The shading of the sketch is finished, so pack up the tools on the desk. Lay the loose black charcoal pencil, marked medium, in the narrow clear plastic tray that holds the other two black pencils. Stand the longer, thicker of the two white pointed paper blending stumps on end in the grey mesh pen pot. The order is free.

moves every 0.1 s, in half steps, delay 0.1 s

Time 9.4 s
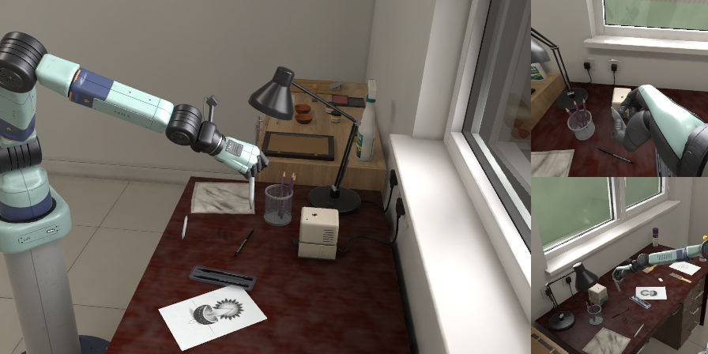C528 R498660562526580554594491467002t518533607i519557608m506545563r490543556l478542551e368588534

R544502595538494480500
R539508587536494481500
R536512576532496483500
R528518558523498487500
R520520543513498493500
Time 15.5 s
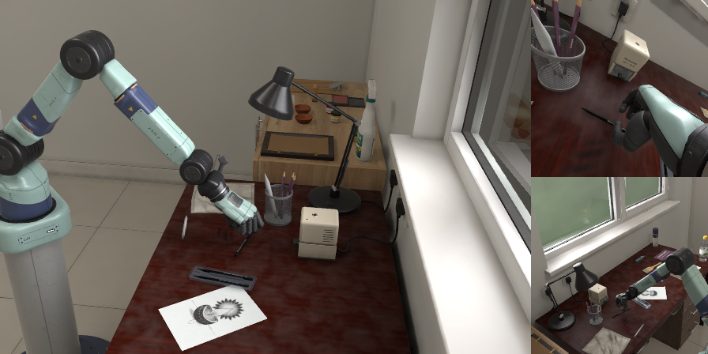C528 R492710559508599513594497466008t517531606i518563608m506544575r490541566l479540559e395591570

R500504500
hold
hold
hold
R500516500
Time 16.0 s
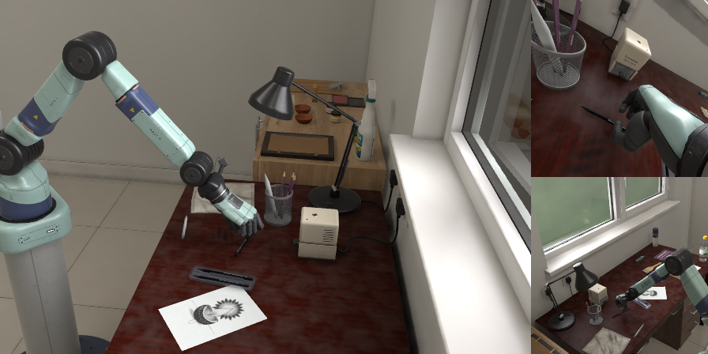C528 R492711559508599512594497466008t517531606i518563608m506544575r490541566l479540559e396592571

R500534500
R500544500
R500540500
R500532500
R498524499t500505500i500495500
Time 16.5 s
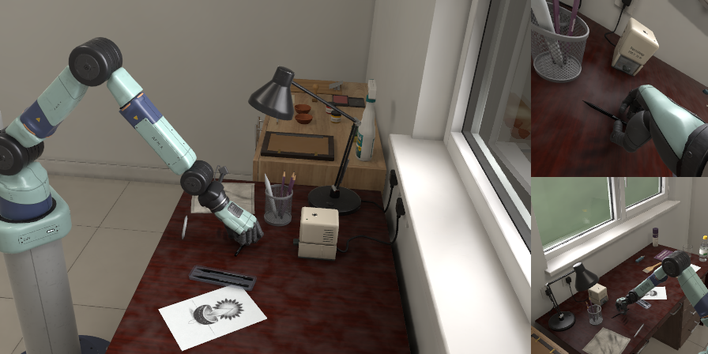C528 R492718559508599512594497466008t517531606i518563608m506544575r490541566l479540559e399595570

R500516500
R500508500i501494500
Ri501494499
Ri501495500
Rt500501501i500495500
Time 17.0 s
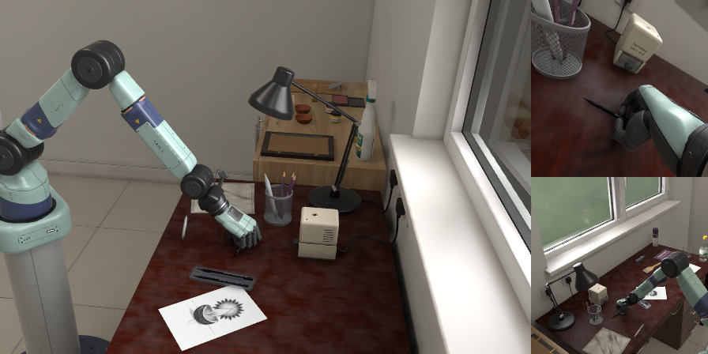C528 R492720559508599512594497466000t517535606i519556608m506544575r490541566l479540559e401597570

Rt500499501i499500500
Rt500500499i500498498m500500499
Rt501502499i501497498m500500497r500500497l500500497
R498498499
R498488499t500503500m500500497r500500497
R500474500t500503499i500497499m500500497r500500497l501501498
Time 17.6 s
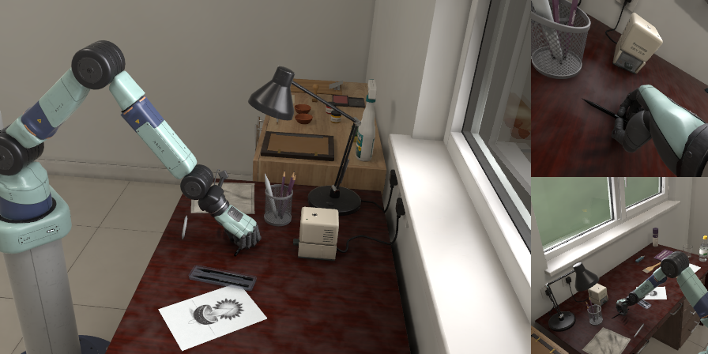C528 R492720559508599512594497466000t518536605i519553607m506544572r490541563l479540557e401597570

R502464501m500500497l501501498
R500458500t500503499m500500497r500500497l500501498
R500460500i501496498m500500497l500500498
R500470500m500500497r500501498l500500498
hold
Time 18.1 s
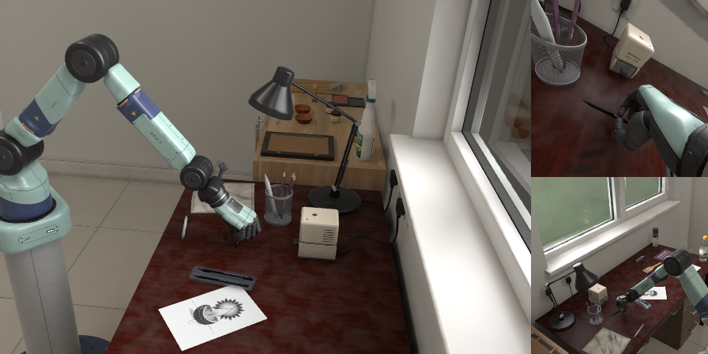C528 R492712559508599512594497466000t518536606i519553608m507544567r490541559l479541554e397593571

Rt500504498m500501498r500501499l500501499
hold
hold
R498494495500490500500t500502499i500498499m500500501l500500501
R497488489502480501500m500499502r500500501l501499502
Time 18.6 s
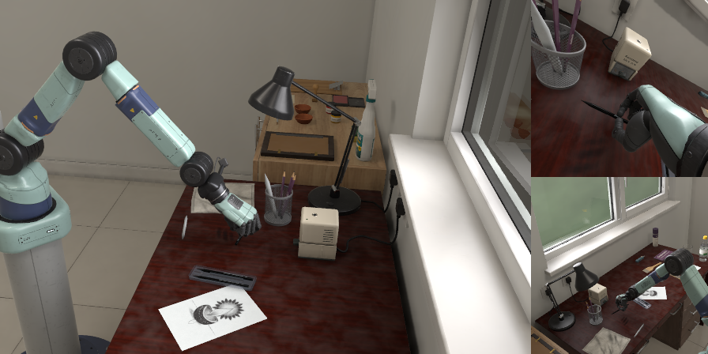C528 R492711559508599512594497466000t517536606i519553608m507545565r490542558l478541552e396592571

R494480481502470501500r500500502
R494474478500464500500m500499502
R493472471500460500500
R492472468500456500500
R491478466501454503500i501497498
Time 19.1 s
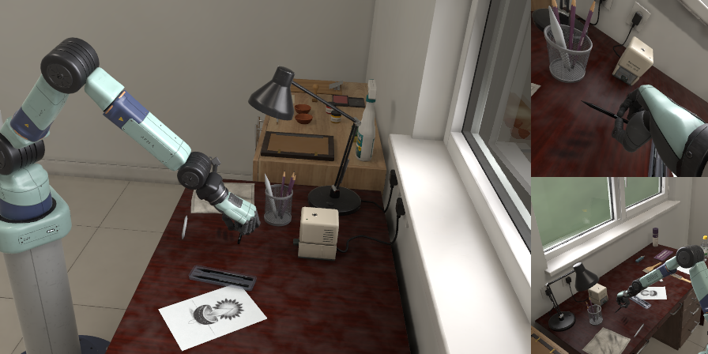C528 R491706555504599513599497488000t517536606i519553608m507543567r490542560l479541554e389593549

R492480464500454500500t501503499e458554381
R491484463502456501500t501504499i501496498m500501499r500500499e462562395
R490486460502456501500m500501498l500500499
R490488460502456501500r499501498
R490492460500456500500t500504498m500500498l500501499
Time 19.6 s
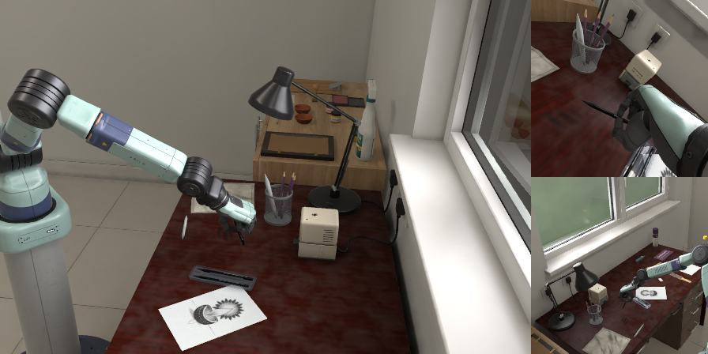C528 R488702547498599513597498525000t518536606i520553608m507544566r490542559l479541554e380605523

R489494462500456500500l500501499
R489498462500456500500
R490498460501456503500
R490500460501456503500
R490500460501456503500
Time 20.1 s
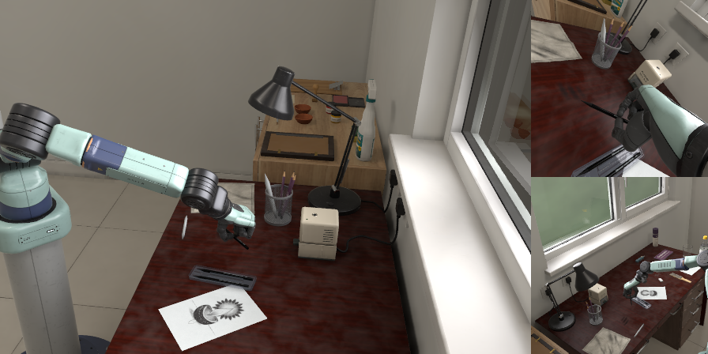C528 R486700537494599512582499557000t518536606i520553608m507544565r490542558l478542553e378619511

R489502462500456500500
R489504462500454500500
R489506462499454502500
R491506463499456502500
R491506463499458502500
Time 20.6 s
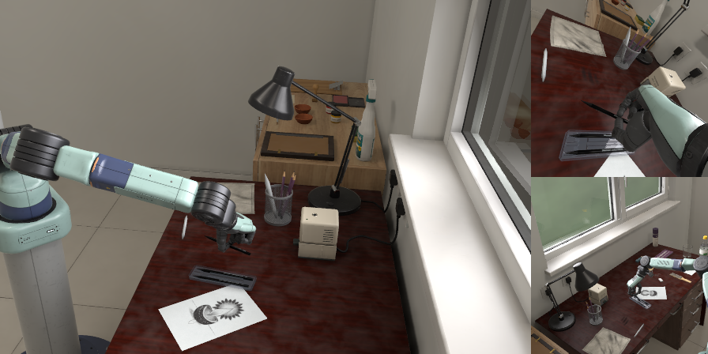C528 R483701528489599508556499583000t518536606i520553608m507544565r490542558l478542553e384630509

R490510467499462502500
R491514475499468502500
R494520481499480502500
R496526486499490502500
R499522490
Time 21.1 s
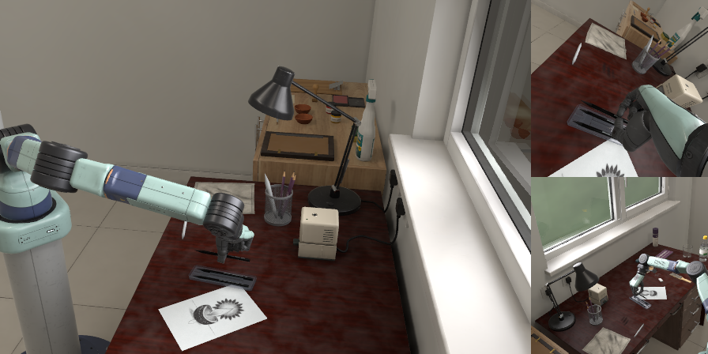C528 R481704521487599504531500595000t518536606i520553608m507544564r490542558l478542553e391638512

R500514496500498500500
hold
hold
hold
R500518500
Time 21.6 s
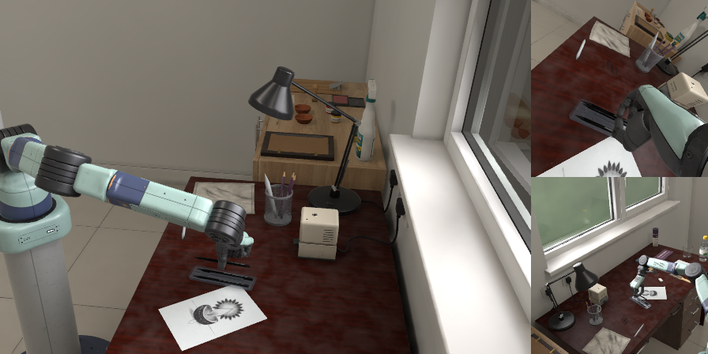C528 R481707520486599504529500596000t518536606i520553608m507544564r490542558l478542553e393641512

R502536501500502500500
R502548501
R502544501502502501500
R500536500
R502528501
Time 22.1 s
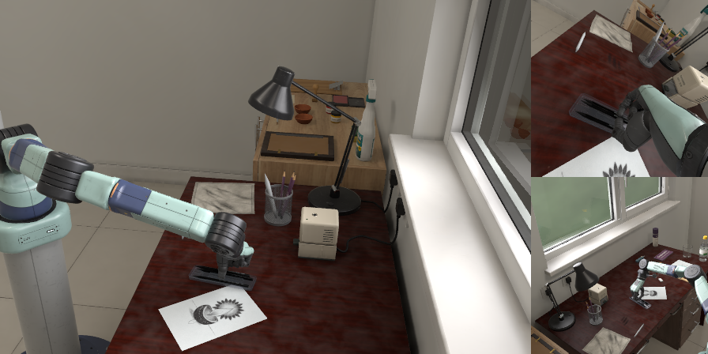C528 R481715520486599505530500595000t518536606i520553608m507544564r490542558l478542553e393644512

R502516501
hold
hold
R500498500t501503498i500497498
R500496500t500501499i500499499
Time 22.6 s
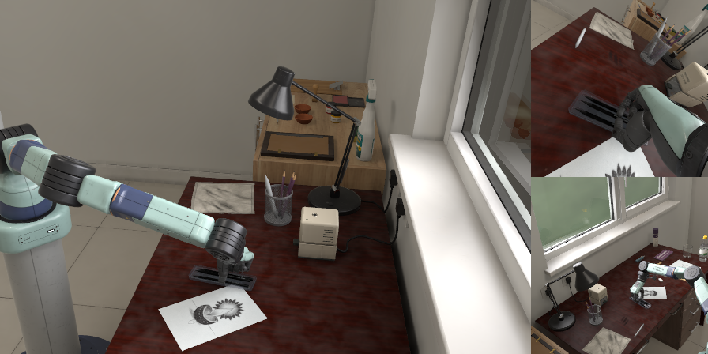C528 R481718520486599505530500595000t518536606i520553608m507544564r490542558l478542553e394646512

R500494500t500499500i500501500
R500492500t500499500
R500480500t500497501i500503500
R498464499t500494502i500506500m500500501
R494446503t499487500i498518500m500499505r500500502l501498503e487472495
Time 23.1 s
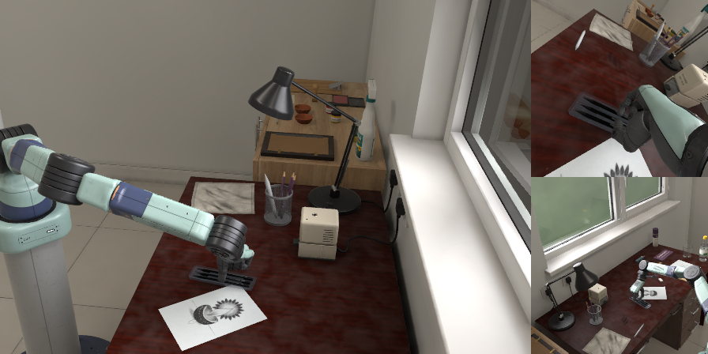C528 R481715520486599505530500595001t518534606i519556608m507544565r490542558l478542553e394645512

R485434508t499490500m500500506r501497504l500499503e475462491
R470424513t499493500i498510499m500500506r501497504l500500503
R456418517t500498499m500500505r500500502l500500503
R446420523r500500502l500500502
R443430526t500499500r500500502l500500502
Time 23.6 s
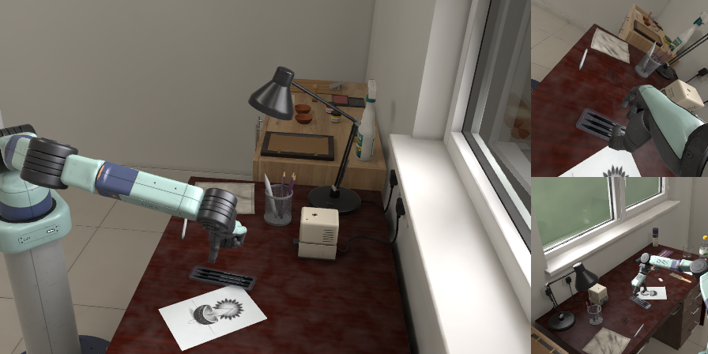C528 R475698522486599505530500595020t517522606i517572607m507543573r490540562l478540557e387635510

R448444524r500500502l500500501
R457458520r500500502
R474476513r500500502
Rl501499501
R497498501
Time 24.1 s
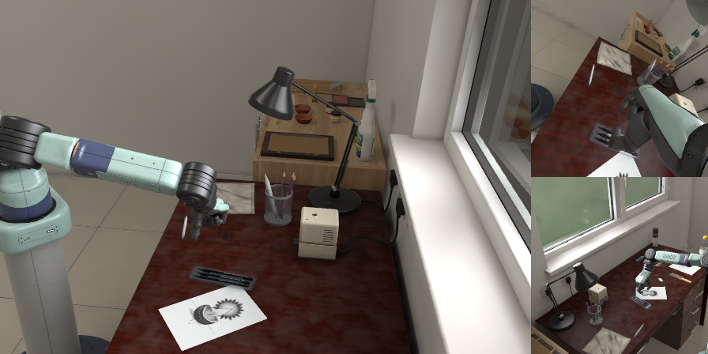C528 R465688527486599505530500595021t517522607i517572607m507543574r490540565l478540558e375622507

hold
hold
hold
hold
hold
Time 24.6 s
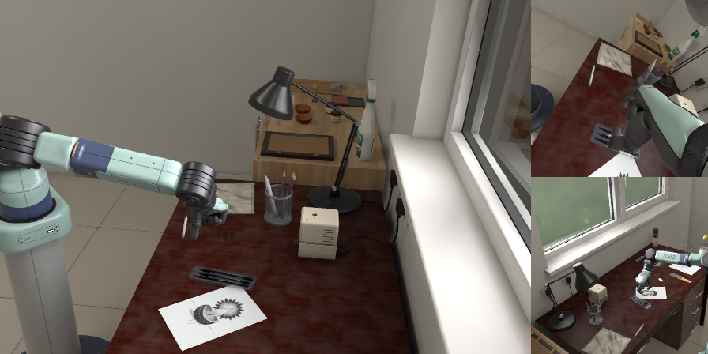C528 R465687527486599505530500595021t517522607i517572607m507543574r490540566l479539559e374622507

hold
hold
hold
hold
hold
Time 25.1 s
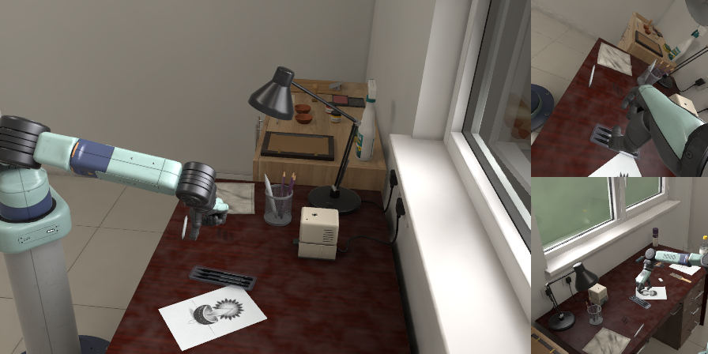C528 R465688527486599505530500595021t517522607i517572607m507543574r490540566l479539559e374622507

done
